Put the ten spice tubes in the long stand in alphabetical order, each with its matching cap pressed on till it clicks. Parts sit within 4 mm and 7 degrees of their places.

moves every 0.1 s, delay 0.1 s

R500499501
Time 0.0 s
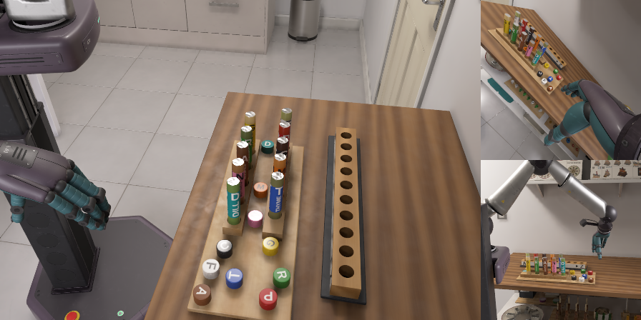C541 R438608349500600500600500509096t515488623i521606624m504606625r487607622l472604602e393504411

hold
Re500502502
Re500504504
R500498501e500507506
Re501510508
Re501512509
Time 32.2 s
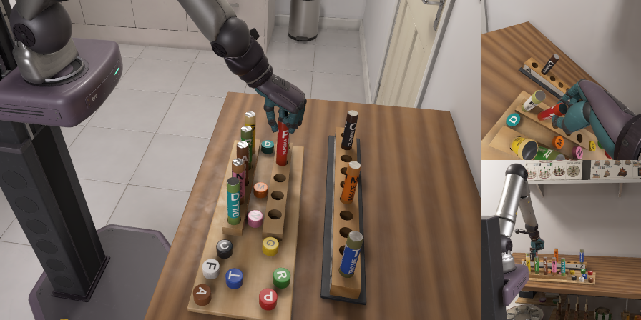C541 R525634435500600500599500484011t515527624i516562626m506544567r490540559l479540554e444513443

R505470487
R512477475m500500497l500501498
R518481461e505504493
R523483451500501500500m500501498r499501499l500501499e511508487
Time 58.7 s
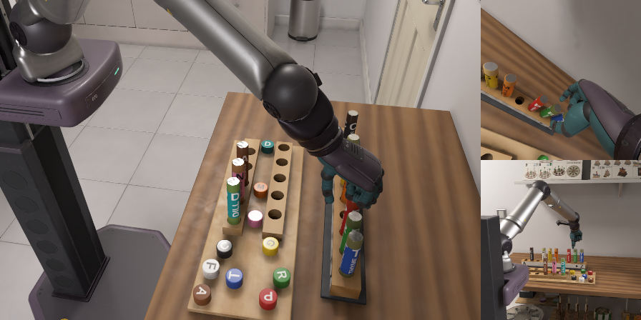C541 R545626374500600500598500481029t515516624i515577626m506543571r490541562l479539557e453530419

R450485546500499500500r500500502l500500502
R450491548
R451498549r500500502
R451504551500498501500r500499501
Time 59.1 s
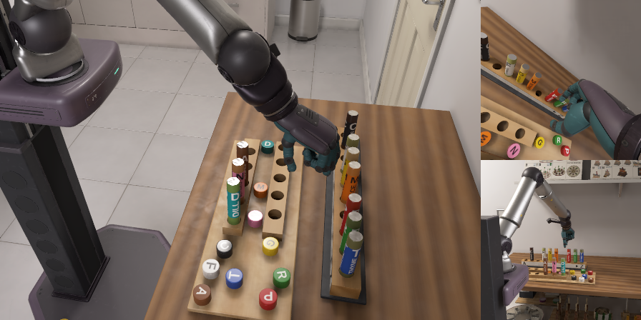C541 R529620389501600500598499482028t515517624i515577626m506544574r490541564l478539559e440516426

R452508551r500499501
R453510551
R455512549
R461514541
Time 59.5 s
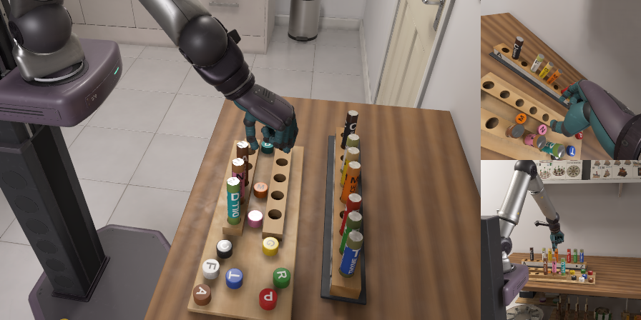C541 R513622405500600500599500483028t515517624i515577626m506544574r490540566l478539559e428508431

R470514531500499500500
R482510518
hold
hold
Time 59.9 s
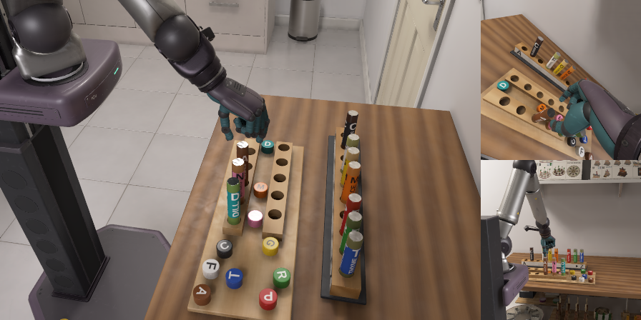C541 R502627417500600499599500484028t515517624i515577626m506544574r490540566l478539559e420506429

hold
hold
R499513500t500505500i500494500
R499525500
R499531500t500505500i500494500
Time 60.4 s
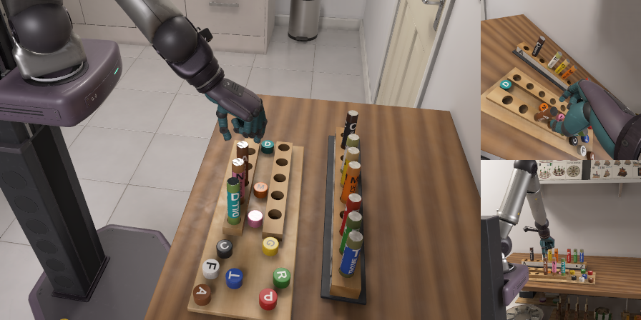C541 R502628418500600499599500484027t515517624i515576626m506544574r490540566l478539559e420507428

R499526500t500504500i500494500
R499516501t500504500i500494500e503514476
Rt500504500i500493500
Rt500504500i500493500
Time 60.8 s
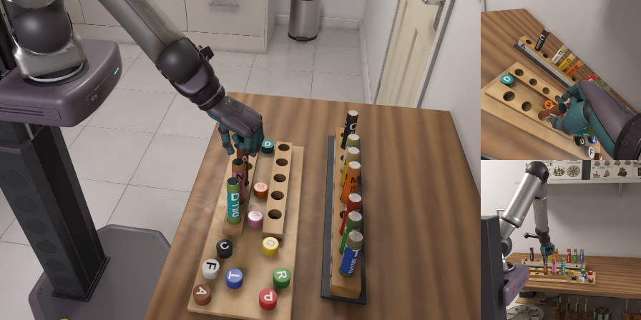C541 R502637418500600500599500484017t515523624i515567626m507544574r490540566l478539559e424513417

Rt500505500i500493500
Rt500501500i500497499
Rt500505499i501494498m500500499
Rt501509497i502490496m500500497r500500497l501500497
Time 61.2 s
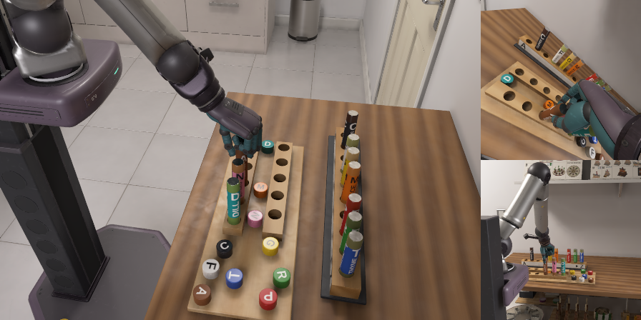C541 R502638418500600500599500484012t515526625i515563626m507544574r490540566l478539559e423514415

Rt501511497i502489497
Rt501512497m500500497r500500497
Rm500500497r500500497l501500498
R499496500m500500497r500500497l500500498
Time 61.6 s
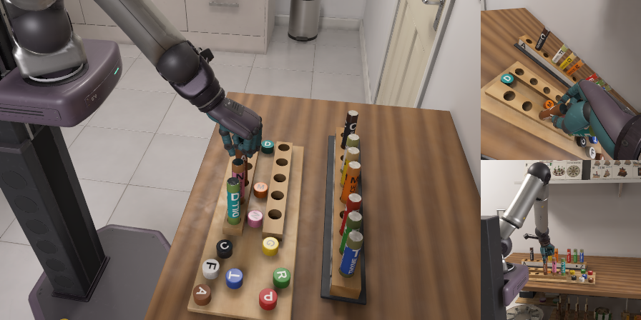C541 R502638418500600500599500484011t515526624i516561626m507544571r490540563l479539557e423514415

R499489500m500500497l500500498
R499479500m500500497r500500497l500500498
R499469500
R503467504m500500497r500501497l500501498
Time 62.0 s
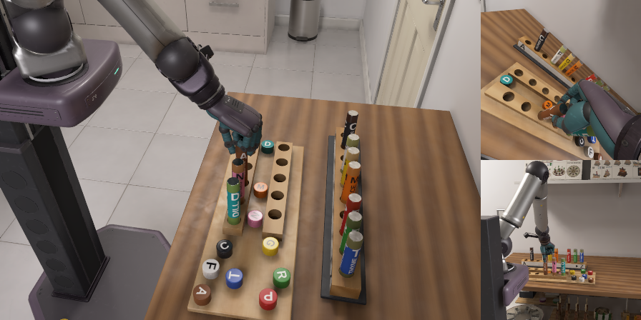C541 R502635418500600500599500484011t515526624i516561626m507544567r490540560l479539554e422512418

R510472511
R520480520m500500497l500501498
R529484529m500501498r499501499l500501499
R536486535500501500500e526498548
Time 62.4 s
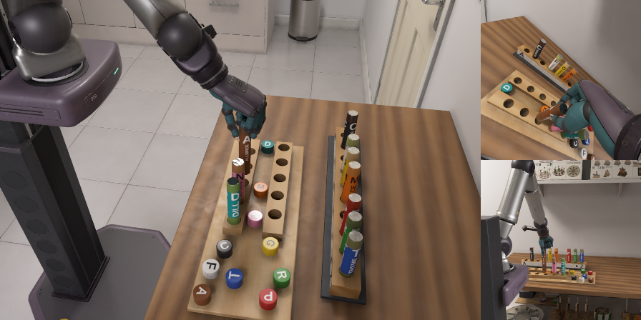C541 R505626421500600500599500484011t515526624i516562626m507544564r491541557l479540552e423506434

R541486540e527501549
R544487543500501500500r500502499l500501499e527505548
R547489545
R550491544500501500500
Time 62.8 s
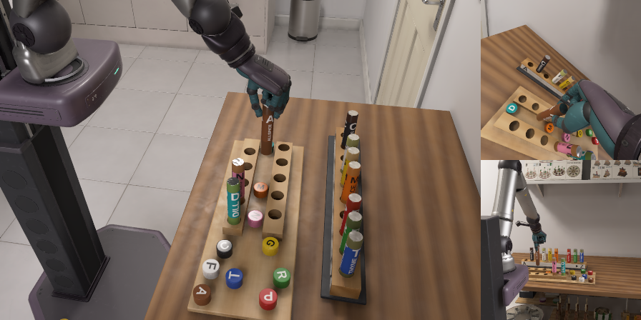C541 R518622433500600500599500483012t515526624i516562626m507545563r490542556l478541551e432505449

R554495540
R557500535500501499500
R560506529500501499500
R561509526
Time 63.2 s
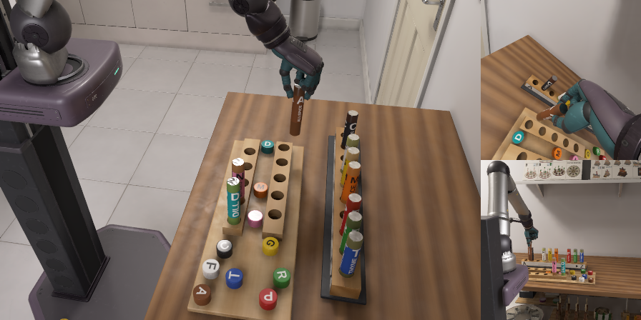C541 R536620447499600500598501482012t515526624i516562626m507545563r490543556l478542551e443511465

R561511523
R559512521500501499500
R549513517
R537512512
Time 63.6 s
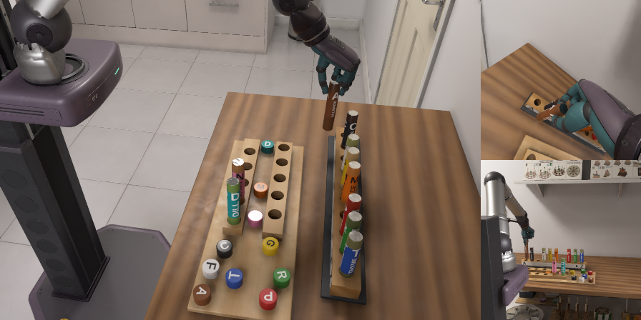C541 R556623455500600500598500482012t515527624i516562626m507545563r490543556l478542551e457523473

R521508506
hold
R501500500
hold
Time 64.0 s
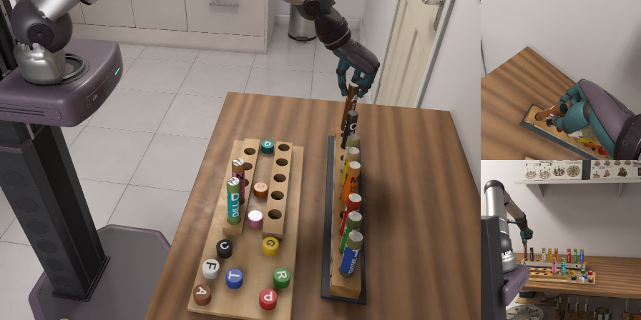C541 R566627458500600500598500481012t515527624i516562626m507545563r490543556l478542551e463530476

hold
hold
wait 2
R498498498
hold
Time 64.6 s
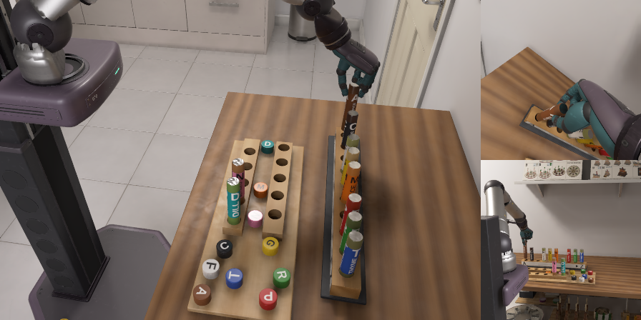C541 R566627459500600500598500481012t515527624i516562626m507545563r490543556l478542551e463530476

hold
hold
R499499499
hold
hold
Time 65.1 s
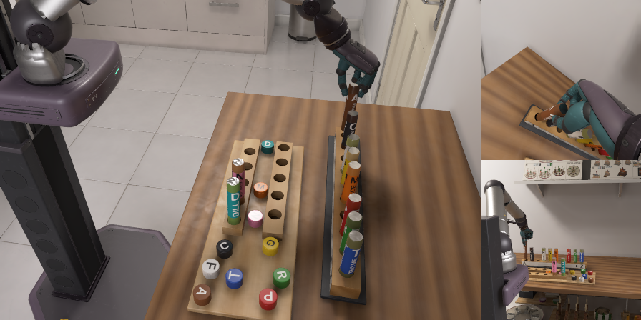C541 R566627458500600500598500481012t515527624i516562626m507545563r490543556l478542551e463530476

R500505498t502511498
R501511498
R501518498
R500522498
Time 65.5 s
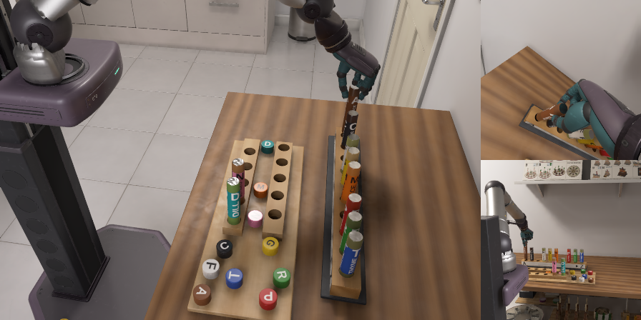C541 R567629458500600500598500481012t516527624i516562626m507545563r490543556l478542551e464531476

R498525499
R498525499
R498519499
hold
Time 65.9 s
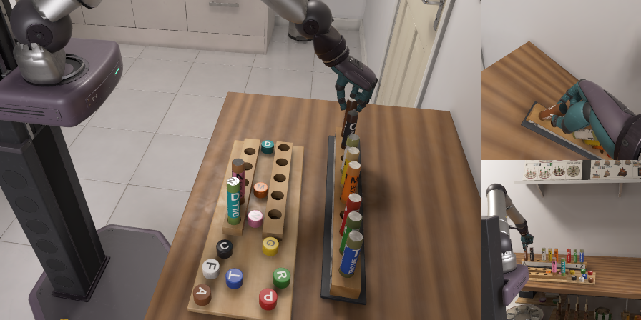C541 R567638458500600500598500481012t516527624i516562626m507545563r490543556l478542551e467535475

hold
hold
Rt501507498i501492497
Rt500505499i500495499m500499501r500499501l501499502
Rt500502499i500497499m500500501r500500501l500500501
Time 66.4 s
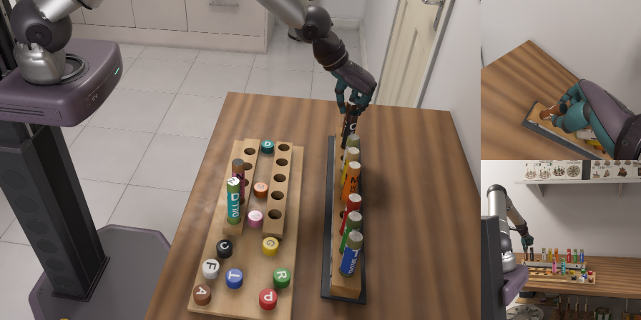C541 R567639458500600500598500481012t516526624i516562626m507545563r490543556l478542551e468536475

R499498500t500501500i500500501m500501500r500500499l500500499
R499496500t500498500i500502500m500501499r500501499l500501499
R499495499t500496500i500504500
R499487499t500490500i500512499m500499503r500499502l500499501
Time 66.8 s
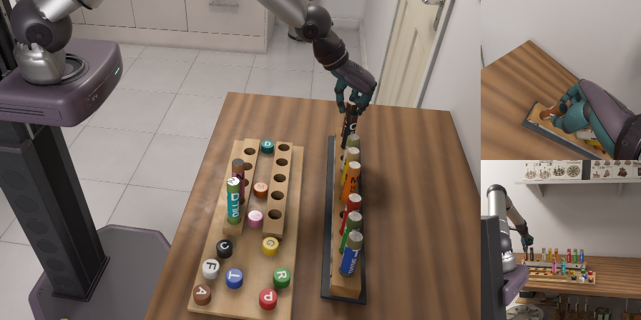C541 R567639458500600500598500481015t516525624i515564626m507546563r490543556l478542550e468536475

R499474499t500490500i500514499r500497504l501497503
R494466495t500495500i500510499m500498507r500498506l501498506
R486466489i500504500m499499507r500499504l501499504
R473472479m499499507
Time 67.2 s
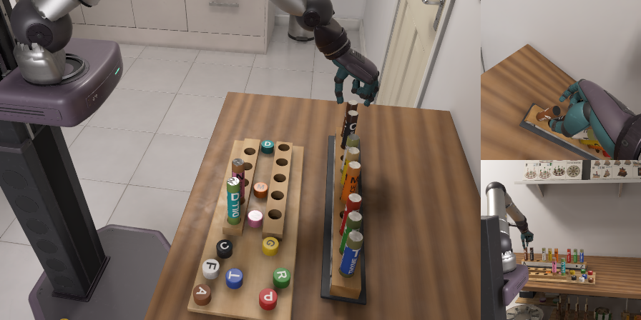C541 R566631457500600500598499481029t516516624i515577625m507544568r490541561l479540555e466533475

R462477470r500500502l500500502
R453480463501499501500t499500500i500499500m500500502
R449483460r500500502
R447485459r500500502l500500502e466469467
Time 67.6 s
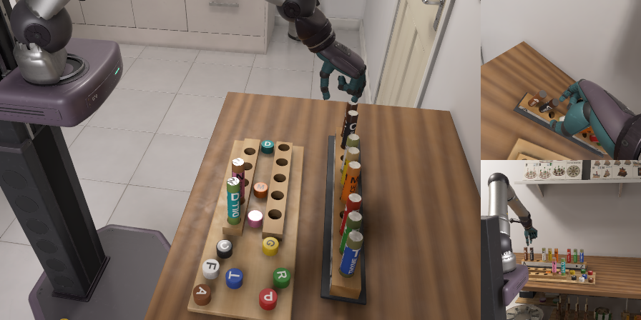C541 R554623448500600500598500481029t515516624i515577626m506543574r490541563l478540557e457522468

R447488459500499500500r500500502e465473468
R448492460r500500502
R451497462
R452502462l501499501
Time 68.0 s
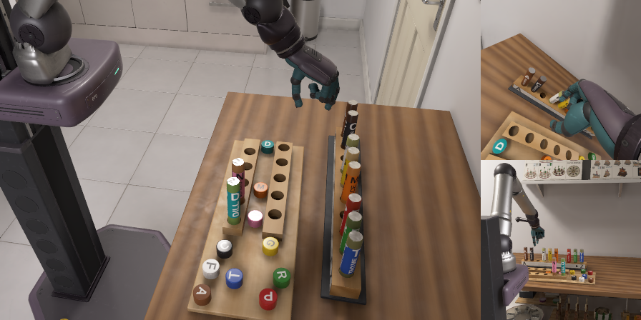C541 R537620434500600500598500482028t515516624i515577625m506543574r490541565l478540559e445512457

R451506461500499501500
R448508459
R447508458500499500500
R446509459500499500500
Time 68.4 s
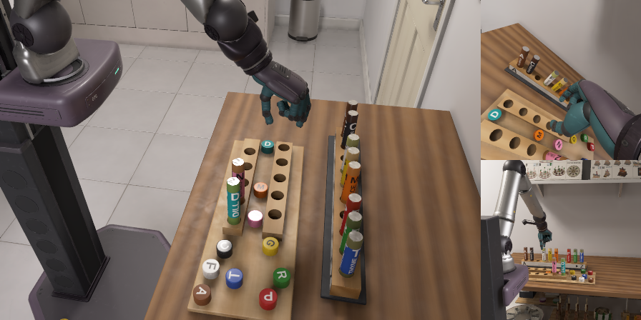C541 R521622421500600500599500483028t515516624i515577625m506543574r490541566l479539560e435508444

R447510459
R452511463
R461511469
R473510479
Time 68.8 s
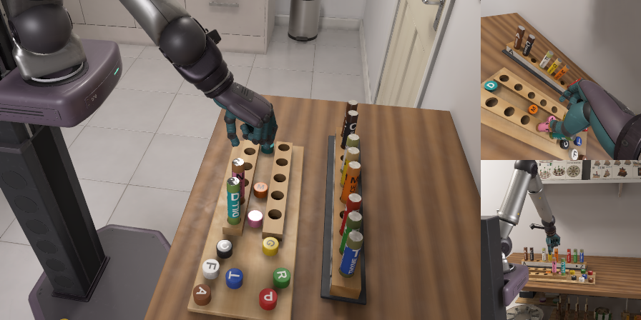C541 R504625408500600500599500484028t515516624i515577625m506543574r490541566l479539560e422507429

hold
hold
hold
hold
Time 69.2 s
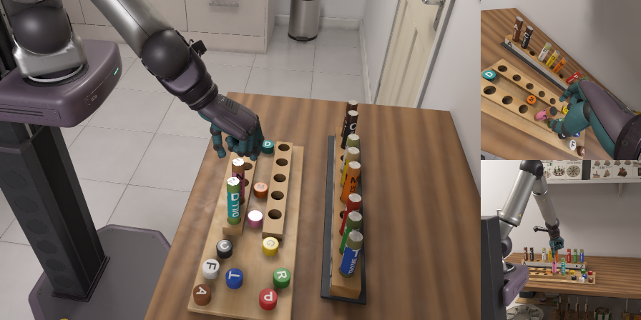C541 R499627404500600500599500484028t515516624i515577625m506543574r490541566l479539560e417508422

hold
hold
hold
R499500501
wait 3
R499513500t500505500i500495500
R499525500
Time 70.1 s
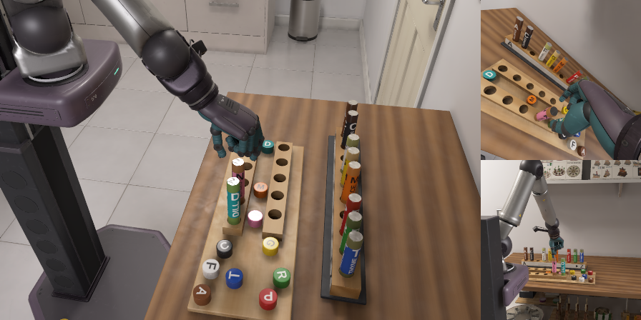C541 R499627404500600500599500484028t515516624i515577625m506543574r490541566l479539560e417509422

R499531500t500505500i500495500
R499526500t500504500i500495500
R499516501t500504500i500495500
Rt500504500i500495500
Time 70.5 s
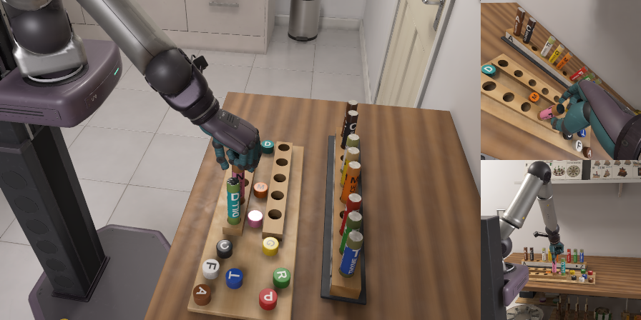C541 R500636404499600500599501484020t515522624i515571626m506543574r490541566l479539560e419514413

Rt500504500i500495500
Rt500505500i500495500
Rt500505500i500494500
Rt500505500i500494500
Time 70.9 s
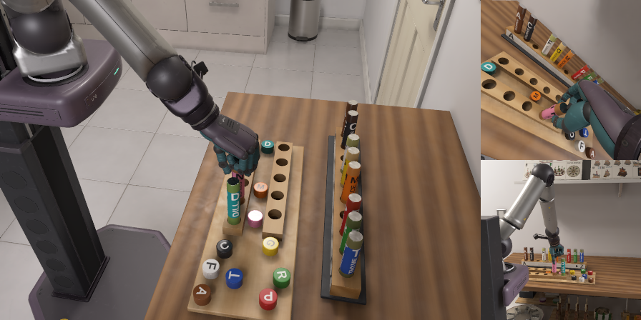C541 R499638404500600500599500484013t515526625i516565626m506543574r490541566l479539560e419515411

Rt500503499i500495499l500500499
Rt501508498i501492497m500500497r500500497l500500498
Rt501509497i502491496l501500497
Rt501512497i502489497m500500497r500500497
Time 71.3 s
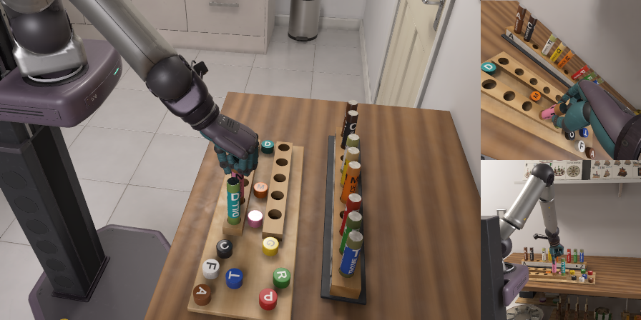C541 R499638404500600500599500484011t515527625i515563626m506543573r490541565l479539559e419515411

R499496500m500500497r500500497l501501497
R499489500m500500497
R499479500t501512497m500500497r500500497l500500498
R499469501i501489497m500500497r500500497l500500498
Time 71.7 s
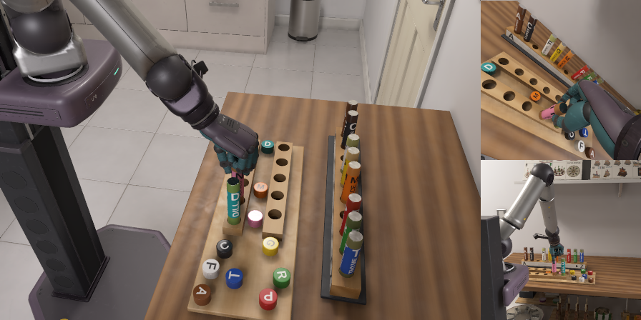C541 R499637404500600500599500484010t515528624i516563626m506544569r490541561l479540555e419515412

R504465501m500500497l500500498
R513467501m500500497r500501497l500501498
R528470501
R542472500m500501498r499501498l500501499
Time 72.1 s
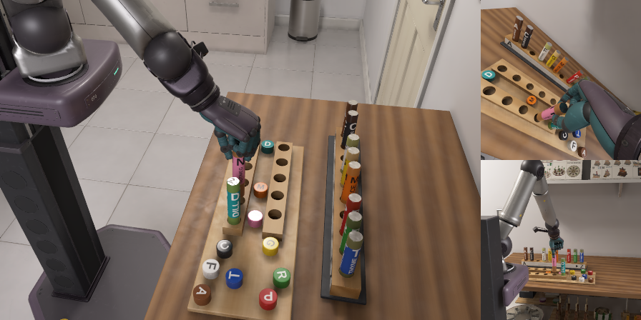C541 R501627404500600500599500484010t515528624i515563626m506544566r491541558l479540553e418508423

R553474498
R558480496500501500500
R554489493m500501499r500501499l500501499
R545498490
